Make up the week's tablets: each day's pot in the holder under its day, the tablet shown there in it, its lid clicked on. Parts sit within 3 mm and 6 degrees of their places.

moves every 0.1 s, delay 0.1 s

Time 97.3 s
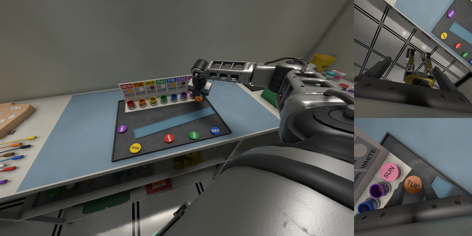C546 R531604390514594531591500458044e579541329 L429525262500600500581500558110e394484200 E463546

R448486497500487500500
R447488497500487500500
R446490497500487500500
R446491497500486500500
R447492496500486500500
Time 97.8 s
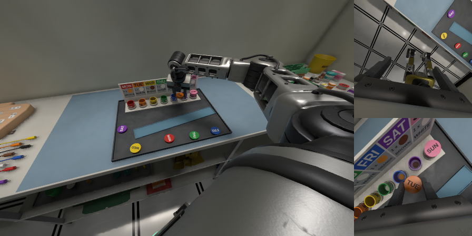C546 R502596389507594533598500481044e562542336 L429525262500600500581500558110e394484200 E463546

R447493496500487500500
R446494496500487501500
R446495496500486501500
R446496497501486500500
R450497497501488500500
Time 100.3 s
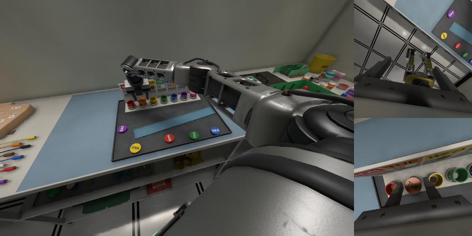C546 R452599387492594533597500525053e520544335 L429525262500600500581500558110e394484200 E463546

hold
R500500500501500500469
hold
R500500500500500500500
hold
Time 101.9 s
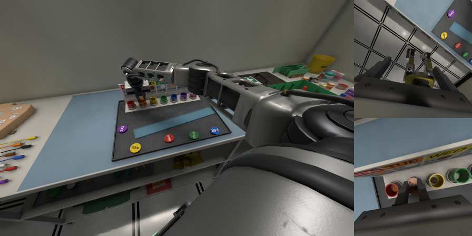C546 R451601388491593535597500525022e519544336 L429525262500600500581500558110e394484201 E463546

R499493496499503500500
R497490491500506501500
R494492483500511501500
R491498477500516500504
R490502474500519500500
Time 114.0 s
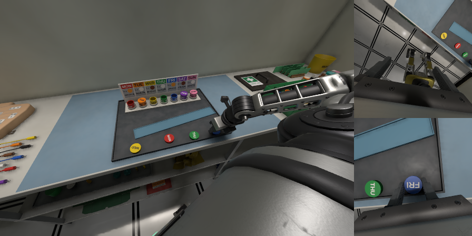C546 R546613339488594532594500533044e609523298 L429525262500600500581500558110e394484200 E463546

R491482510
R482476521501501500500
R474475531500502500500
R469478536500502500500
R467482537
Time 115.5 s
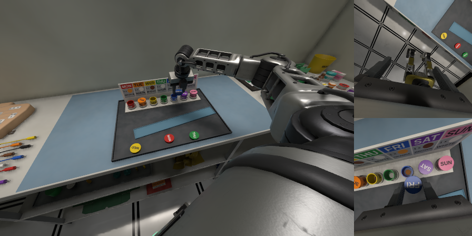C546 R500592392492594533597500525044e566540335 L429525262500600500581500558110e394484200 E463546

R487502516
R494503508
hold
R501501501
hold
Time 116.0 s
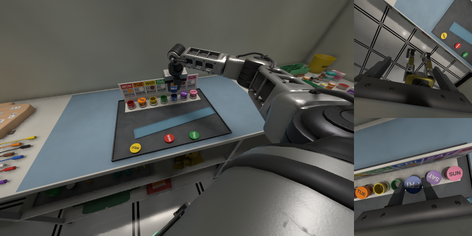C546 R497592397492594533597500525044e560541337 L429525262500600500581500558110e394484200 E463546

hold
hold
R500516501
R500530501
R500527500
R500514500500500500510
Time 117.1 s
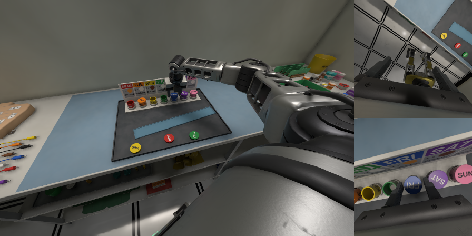C546 R497603397492594533597500525053e559545336 L429525262500600500581500558110e394484200 E463546

R498487504
R499489503
hold
hold
R500500500500500500469
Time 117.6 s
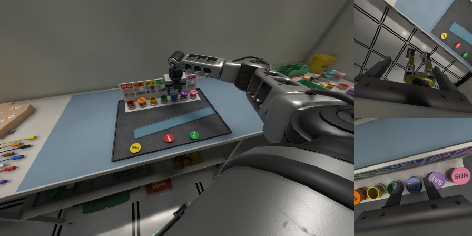C546 R497599398492594533597500525053e559543337 L429525262500600500581500558110e394484200 E463546

hold
hold
hold
R500502500
R500507500
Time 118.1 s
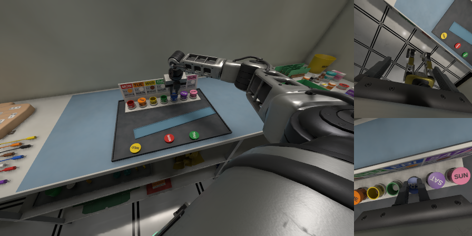C546 R497599398492594533597500525022e559544337 L429525262500600500581500558110e394484200 E463546

R500512500
R500517500
R500524500
R501525500
hold
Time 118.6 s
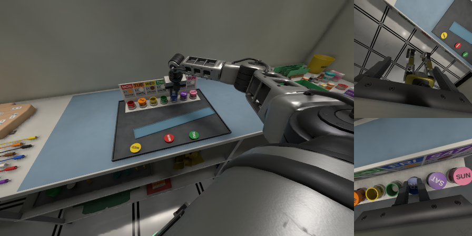C546 R496601400491593535597500525022e558545338 L429525262500600500581500558110e394484201 E463546

hold
hold
R501511500
R501498499
R503493494498501500500
R506491486500502500500
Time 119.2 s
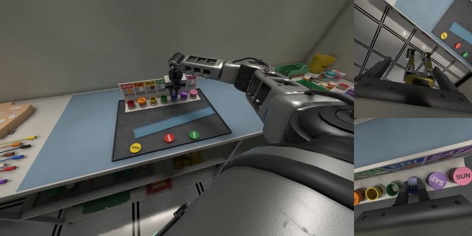C546 R497600398492594533597500525022e560543336 L429525262500600500581500558110e394484200 E463546

R511493471500503500500
R515498459500505500509
R518502452500506500500
R519505450500506500519
R519506449499506500500
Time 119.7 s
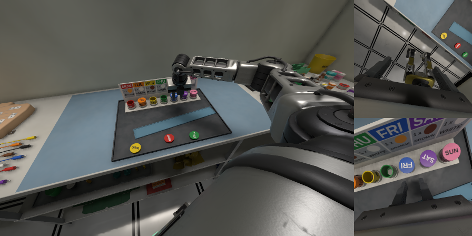C546 R502598382494594534598500518031e571542333 L429525262500600500581500558110e394484200 E463546

R519507449499506500513
R519508449499505500500
R519509450499505500504
R519511450499506500500
R518511451500506500500
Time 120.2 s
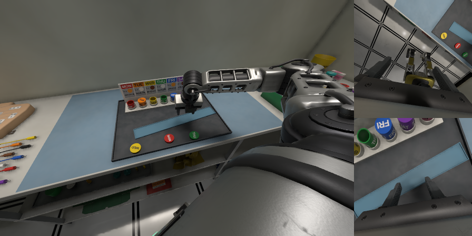C546 R513602352497594534600500507062e587541325 L429525262500600500581500558110e394484200 E463546

R515511457500505500500
R513510464499504500500
R509509476499503500500
R505507486
R502504494
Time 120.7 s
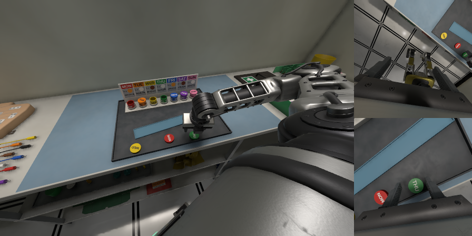C546 R520607333500594534600501499062e590541322 L429525262500600500581500558110e394484200 E463546

hold
hold
R501508499
R501514497
R501514497
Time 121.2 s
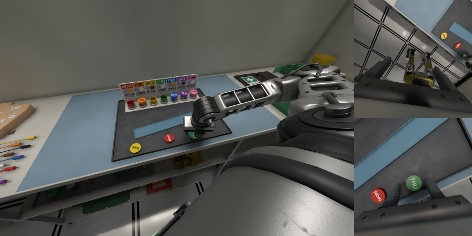C546 R520610332500594534600500499062e590542321 L429525262500600500581500558110e394484200 E463546

R501509499
R500505500
hold
hold
R500500500500500500478
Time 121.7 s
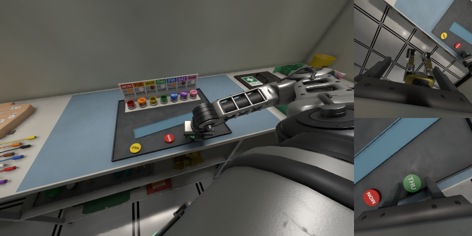C546 R521613331500594534600500499062e590543322 L429525262500600500581500558110e394484200 E463546

hold
hold
hold
R499499500
R498494502500500500495
R496486506
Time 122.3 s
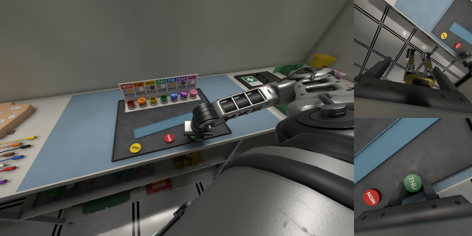C546 R521613331500594534600500499045e590543322 L429525262500600500581500558110e394484200 E463546

R490479516500498500500e495492505
R483475527500497500500
R478476535500496500500
R475480539500495500500
R474484542500495500500
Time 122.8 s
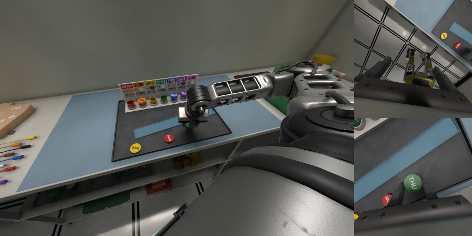C546 R514603342499594534600500503045e586541325 L429525262500600500581500558110e394484200 E463546

R473486542500495500500
R472488542501495500500
R472490543501494500500
R473491543501494500500
R473492543501495501500
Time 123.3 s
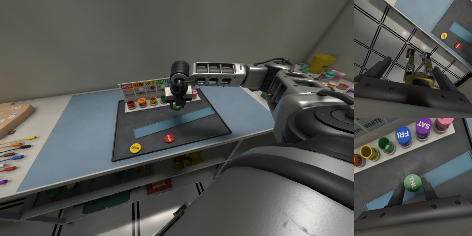C546 R498595367496594534599500514045e569543334 L429525262500600500581500558110e394484200 E463546

R472494543501495501500
R473495542500495500500
R476497537500496500500
R481500531501496500500
R487502522
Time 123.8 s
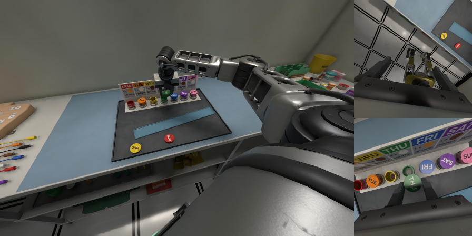C546 R485592389492594532597500522045e552543338 L429525262500600500581500558110e394484200 E463546

R492503513501499500500
hold
R500501502
hold
hold
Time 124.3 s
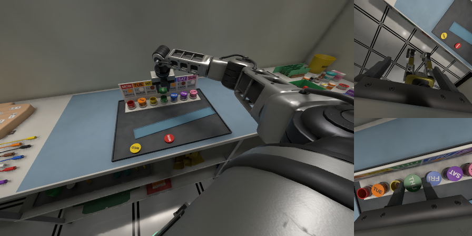C546 R482593394492594533597500524045e548543339 L429525262500600500581500558110e394484200 E463546

R500516499
R500529498
R500527499
R500514500500499500510
R501506500500499500509
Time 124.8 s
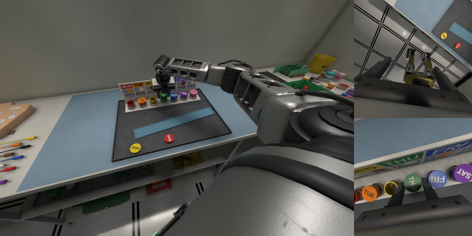C546 R482602393491594533597500524045e548546338 L429525262500600500581500558110e394484200 E463546

R501503500500500500500
hold
R500498500
R499492503
R498487505
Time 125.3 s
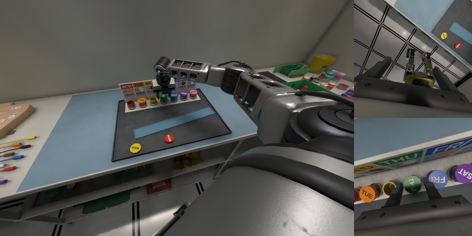C546 R482602394492594533597500525054e548546338 L429525262500600500581500558110e394484200 E463546

R498490504
hold
R500500500
R500500500500500500469
hold
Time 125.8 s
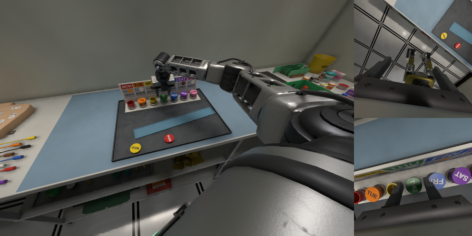C546 R481599395492594533597500525040e547545338 L429525262500600500581500558110e394484200 E463546

hold
hold
R500501500
R500506500
R500512500
R500517500
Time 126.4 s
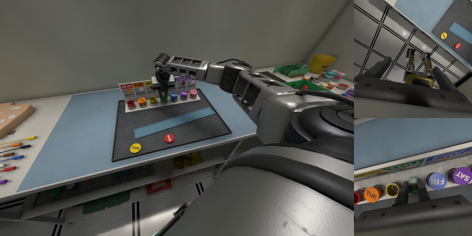C546 R481600395491594534597500525023e547546338 L429525262500600500581500558110e394484200 E463546

R501524500
R501525499
hold
hold
hold
R501511500
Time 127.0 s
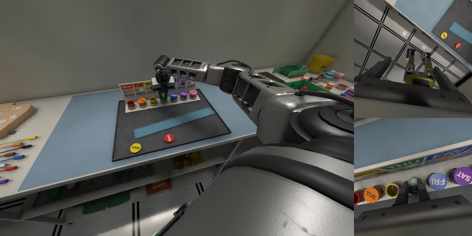C546 R481601396491593535597500525023e547547339 L429525262500600500581500558110e394484201 E463546

R501498499
R502493494
R503491486
R504493471500499500500
R506498459500498500509
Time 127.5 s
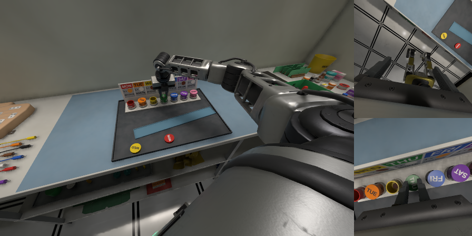C546 R482598392492594533597500525023e549545338 L429525262500600500581500558110e394484200 E463546

R508502452500498500500
R509504449499498500513
R508506448499498500500
R508507449500498500513
R508508449500498500500
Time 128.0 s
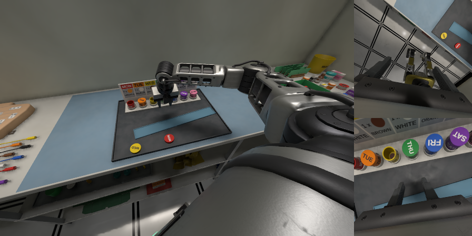C546 R486600364490594533596500529057e563546335 L429525262500600500581500558110e394484200 E463546

R508509449499498500504e510501497
R508510449499498500500
R508510452
R507511457500499499500
R505511465500498500500
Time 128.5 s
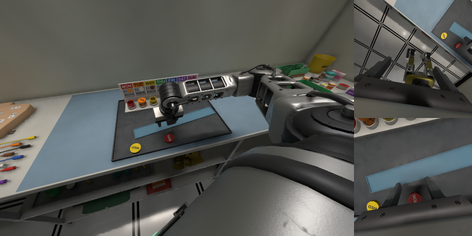C546 R490604340489594533595500531062e567548334 L429525262500600500581500558110e394484200 E463546

R503509476
R503507486
hold
hold
hold
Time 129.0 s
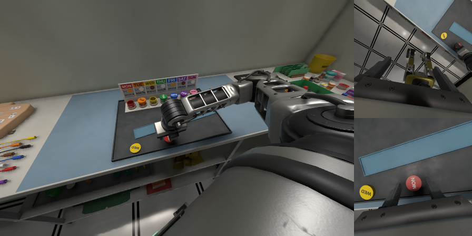C546 R491608328488594533594500533062e566551333 L429525262500600500581500558110e394484200 E463546

hold
R500508500
R500514500
R500514500499500499500
R499509500
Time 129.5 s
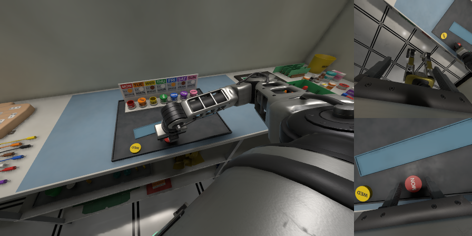C546 R491611328489594532594500533062e566552333 L429525262500600500581500558110e394484200 E463546

R500504500500500500500
R500501500
hold
R500500500500500500478
hold
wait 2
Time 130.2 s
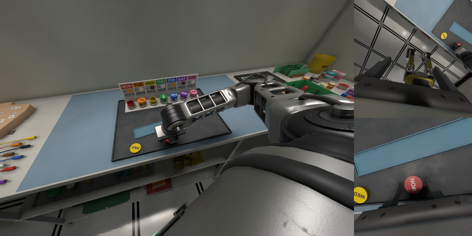C546 R491613328489594532594500533062e566553333 L429525262500600500581500558110e394484200 E463546

hold
hold
R500499500
R498493502
R495485505
R485478514
